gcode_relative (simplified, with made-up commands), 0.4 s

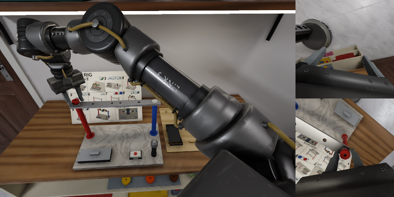R 652 -86 260, 0 0 -100, -17 98 0, 37. L 355 411 235, 0 0 -100, 89 46 0, 110. Base. Head -38 38. Camera 118 -53 620, 61 -49 -62, -62 -78 0

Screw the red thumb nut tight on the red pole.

T1 G91 G1 X-0.2 Y0.5 Z0.0 A0.0 B0.1 C47.1 S36.7
